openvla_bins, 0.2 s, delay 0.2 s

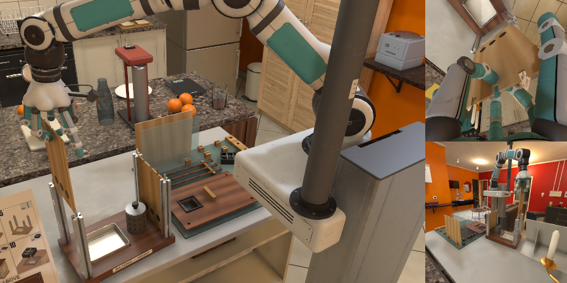R -380 -8 918, -12 87 47, -77 22 -60, 2, tips 0 -9 133, 89 -29 146, 6 7 134, -6 7 134, -100 -32 140. Base. Camera 935, 5 -85 -53

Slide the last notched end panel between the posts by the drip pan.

128 131 129 128 128 128 1 128 128 128 128 128 128 128 128 128 128 128 128 128 128 128 128 128 128
